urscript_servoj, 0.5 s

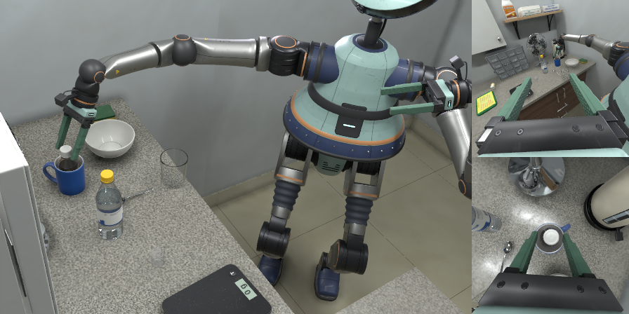R joints 87 78 -79 45 -93 68 -7, 446 -739 140, 40 -21 -89, -46 -89 0, 52. L joints 56 24 -1 136 -85 87 8, 314 54 409, 23 -95 -22, -97 -22 -7, 80. Torso joints 274. Camera 1458 -169 1135, -75 -9 -66, -20 97 10
servoj([1.5127, 1.3671, -1.3760, 0.7839, -1.6249, 1.1886, -0.1152]) # right
rq_move(88) # right
servoj([0.9732, 0.4197, -0.0173, 2.3723, -1.4807, 1.5211, 0.1415]) # left
rq_move(0) # left
set_torso([0.274])

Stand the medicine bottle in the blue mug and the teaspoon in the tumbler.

servoj([1.5658, 1.4756, -1.3546, 1.0625, -1.7093, 1.3161, 0.0935]) # right
rq_move(164) # right
